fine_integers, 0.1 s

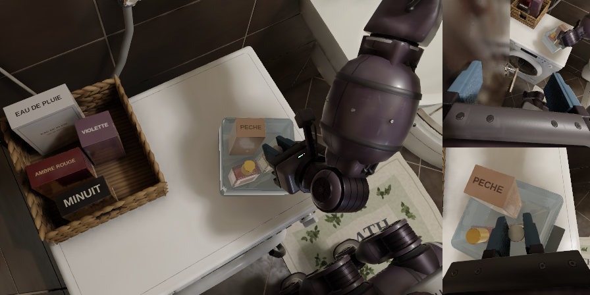R 258 -559 954, 4 -71 -70, -100 -5 -1, 23. L 369 -34 1335, 37 -75 -55, -92 -40 -7, 94. Camera 527 -451 1643, -24 -22 -94, -87 49 11
25823,-55927,95353,18093,-17214,7594,2251,36925,-3391,133511,19901,-13659,11407,9400

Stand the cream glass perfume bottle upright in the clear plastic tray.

25818,-55929,94554,18110,-17215,7604,3751,36913,-3376,133508,19900,-13658,11412,9400
